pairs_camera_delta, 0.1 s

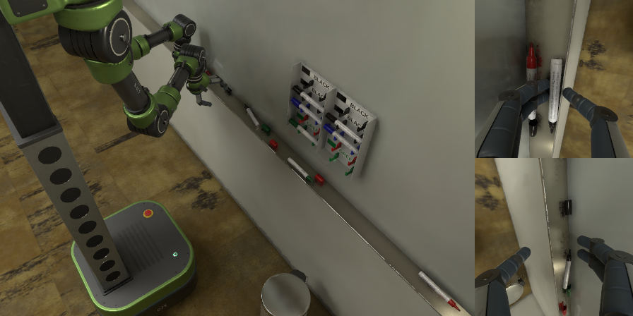R -85 -251 1682, 53 25 81, 64 -75 -18, 72, tips 0 -46 146, 12 44 147, -12 44 147. L -188 -384 1873, 35 43 83, -75 67 -3, 20, tips 0 23 146, 12 -14 148, -12 -15 148. Base. Camera 1153, -2 -66 -75

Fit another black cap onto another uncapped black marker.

R: position x=+0 y=+0 z=+0 grip=+1 thumb thumb_x=+0 thumb_y=+0 thumb_z=+0 index index_x=+0 index_y=+0 index_z=+0 middle middle_x=+0 middle_y=+0 middle_z=+0 | L: position x=-2 y=+0 z=-2 rotation rx=-0.4 ry=-0.4 rz=+0.3 grip=-19 thumb thumb_x=+0 thumb_y=-3 thumb_z=-1 index index_x=+0 index_y=+8 index_z=-1 middle middle_x=+0 middle_y=+9 middle_z=-2 | base forward=+0 left=+0 turn_left=+0.0
